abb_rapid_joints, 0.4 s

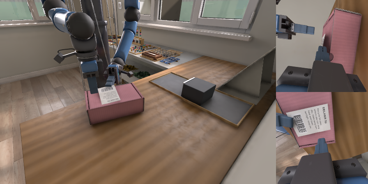R joints -18 17 74 0 -90 -74, 514 -73 889, 0 0 -100, 100 4 0, 0. L joints -43 -7 54 -148 -41 66, 428 -5 851, 92 -38 -11, -9 6 -99, 0. Torso joints 820. Base. Camera 995 -58 1158, -80 28 -53, 33 95 0
T_ROB_R: MoveAbsJ [-18.3,16.8,73.5,-0.1,-90.3,-73.7], vmax, fine, tool0;
T_ROB_R: g_MoveTo 0.0;
T_ROB_L: MoveAbsJ [-43.1,-7.3,54.1,-148.3,-41.1,66.4], vmax, fine, tool0;
T_ROB_L: g_MoveTo 0.2;
Set_torso [820.4];
Set_base [0.0,0.0,0.0];

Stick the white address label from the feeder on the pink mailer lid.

T_ROB_R: MoveAbsJ [-24.3,23.3,58.0,0.0,-81.3,-67.7], vmax, fine, tool0;
T_ROB_L: MoveAbsJ [-43.2,-7.3,54.1,-148.2,-41.1,66.3], vmax, fine, tool0;
T_ROB_L: g_MoveTo 0.0;
Set_base [0.0,0.1,0.0];
